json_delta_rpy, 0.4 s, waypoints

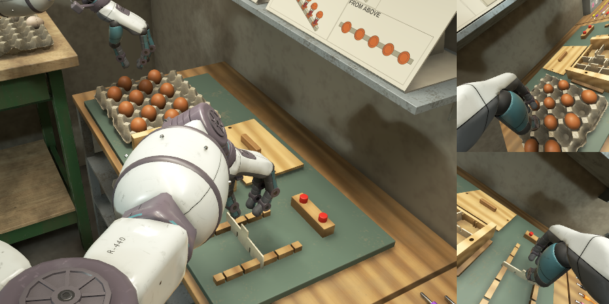R 726 -317 123, 1 0 -100, 100 -8 1, 19, tips 21 38 153, 30 78 154, 6 78 155. L 781 292 175, 0 0 -100, -89 46 0, 19, tips 21 -39 153, 29 -78 155, 5 -78 154. Base. Camera 258 -919 801, 47 66 -58, 83 -56 2

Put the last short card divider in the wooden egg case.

{"right": {"position": {"x": 0.2, "y": -1.9, "z": -14.6}, "rotation": {"roll": -0.4, "pitch": 0.1, "yaw": -0.6}, "thumb": {"thumb_x": 0.1, "thumb_y": -0.7, "thumb_z": -0.1}, "index": {"index_x": 0.0, "index_y": 0.7, "index_z": 0.1}, "middle": {"middle_x": 0.0, "middle_y": 0.1, "middle_z": 0.2}}, "left": {"position": {"x": 0.1, "y": 0.0, "z": -1.0}, "rotation": {"roll": 0.0, "pitch": 0.1, "yaw": 0.0}, "thumb": {"thumb_x": 0.0, "thumb_y": 0.2, "thumb_z": 0.0}, "index": {"index_x": 0.0, "index_y": -0.6, "index_z": 0.1}, "middle": {"middle_x": 0.0, "middle_y": -0.1, "middle_z": 0.0}}, "base": {"forward": 0.0, "left": -0.1, "turn_left": 0.0}}
